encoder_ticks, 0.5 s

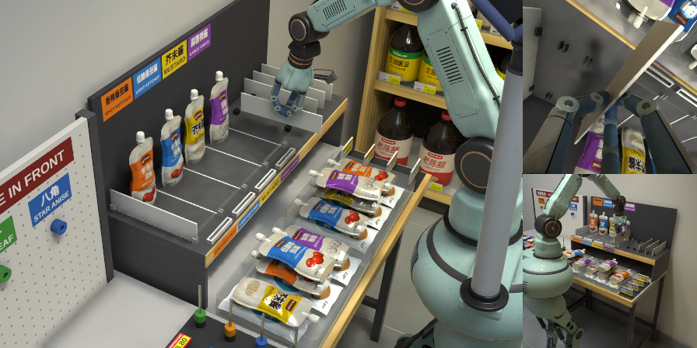R joints 18 25 101 5 38 -112, 516 -160 271, 19 -4 -98, -2 100 -4, 0, tips 0 -9 146, 4 5 146, -5 5 145. Torso joints 305. Base. Camera -100 1261 1214, 34 -72 -60, -89 -46 4
2250,2331,3196,2102,2480,771,0,0,-9,146,4,5,146,-5,5,145,305,0,0,2048

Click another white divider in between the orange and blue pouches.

2072,2244,3339,2030,2427,963,43,0,22,123,-29,-17,108,29,-16,110,305,0,0,2048
